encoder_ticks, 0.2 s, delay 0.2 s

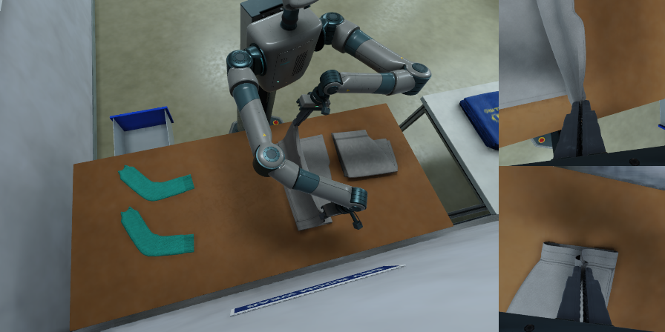R joints 89 21 -96 62 -92 91 -121, 749 -201 940, -4 -14 -99, -29 -94 15, 5. L joints 97 11 -82 129 98 -76 101, 344 -95 1071, -9 -29 -95, -28 -91 30, 3. Torso joints 725. Base. Camera 748 -632 2034, -31 23 -92, 52 86 4
3064,2285,959,2758,996,3089,670,5,3153,2176,1113,3515,3158,1188,3202,3,725,0,0,2048

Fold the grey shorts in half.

3067,2320,969,2792,1002,3081,669,0,3175,2100,1111,3470,3165,1179,3234,1,725,0,0,2048
